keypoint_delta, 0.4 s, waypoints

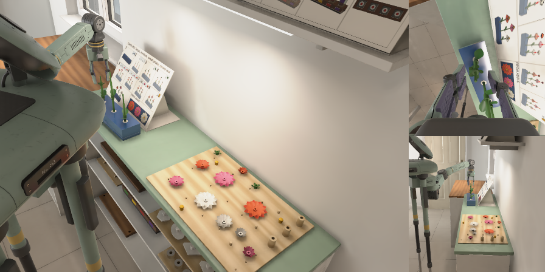R -418 691 1343, 1 100 0, 92 -1 39, 45. Base. Camera 878, 4 59 81, 100 -7 0

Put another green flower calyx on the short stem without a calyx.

R549446490498500505501501497 B500500500
